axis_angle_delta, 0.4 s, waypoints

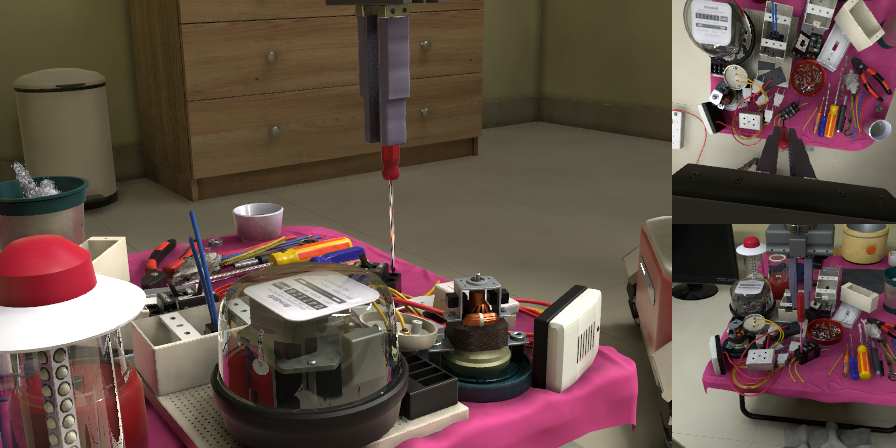R 603 396 179, 0 -1 -100, 71 -70 0, 15. Camera 461 1158 307, 24 -93 -27, -97 -24 -3

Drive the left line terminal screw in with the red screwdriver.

position: -0.5 0.1 0.0; rotation: 0.01 0.01 1.00 46.5; gripper: 0.6
